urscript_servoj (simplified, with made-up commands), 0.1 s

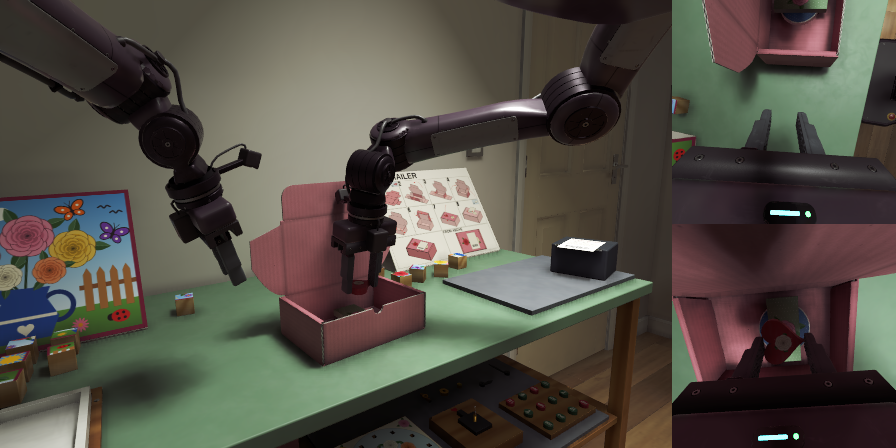R joints 36 14 -55 70 -64 -58 107, 494 -38 90, 17 1 -98, 6 -100 0, 49. L joints 33 53 -51 96 -62 -18 23, 476 200 160, 18 -33 -93, -98 -6 -17, 31. Torso joints 917. Base. Camera -93 346 323, 85 -49 -17, -50 -86 -3
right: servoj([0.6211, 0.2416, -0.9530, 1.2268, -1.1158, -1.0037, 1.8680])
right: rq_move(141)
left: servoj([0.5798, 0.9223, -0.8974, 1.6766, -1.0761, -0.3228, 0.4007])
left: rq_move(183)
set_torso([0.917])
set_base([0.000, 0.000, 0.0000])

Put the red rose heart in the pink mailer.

right: servoj([0.6179, 0.2416, -1.0085, 1.1702, -0.9970, -0.9585, 1.7899])
right: rq_move(170)
set_base([0.000, 0.000, 0.0001])
